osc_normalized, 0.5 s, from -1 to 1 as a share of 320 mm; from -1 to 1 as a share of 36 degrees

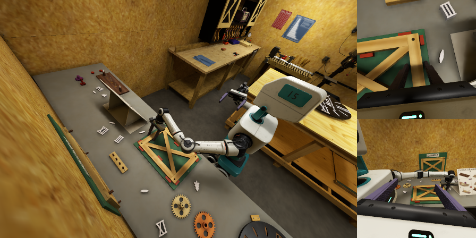R 270 14 387, -4 99 -16, 98 0 -21, 128. L 572 467 29, 0 37 -93, 100 0 0, 54. Base. Camera 163 860 930, 33 -59 -74, -72 -67 21

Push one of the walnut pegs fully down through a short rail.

[0.000, 0.000, 0.000, 0.000, 0.000, 0.000, -1.00, -0.005, 0.015, 0.134, 0.001, 0.001, -0.021, 0.20, 0.000, 0.000, 0.000]
